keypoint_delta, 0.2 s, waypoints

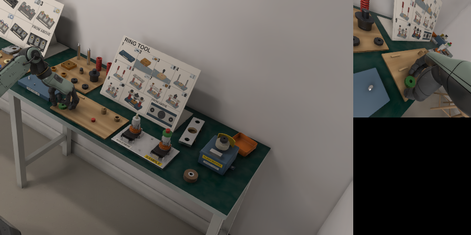R -318 1057 1383, 1 100 0, 100 -1 0, 49, tips 19 22 148, 31 90 150, 8 91 150, -13 49 79. Camera 1863, 11 60 79, 98 -18 0

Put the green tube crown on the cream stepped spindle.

R500501501504499498495500498t500504500i500496500m500497500r500500499
